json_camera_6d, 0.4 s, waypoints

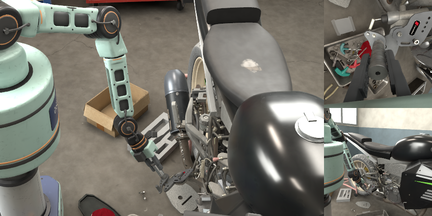R -12 235 1879, 51 76 40, 77 -20 -60, 23. Camera 1771, 4 -75 -66
{"arm": {"position": [-0.012, 0.235, 1.879], "rotation": [0.376, -0.618, 0.690, 0.772, -0.204, -0.603], "gripper": 0.023}}

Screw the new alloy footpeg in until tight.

{"arm": {"position": [-0.011, 0.236, 1.879], "rotation": [0.864, -0.447, -0.233, 0.001, 0.465, -0.886], "gripper": 0.018}}
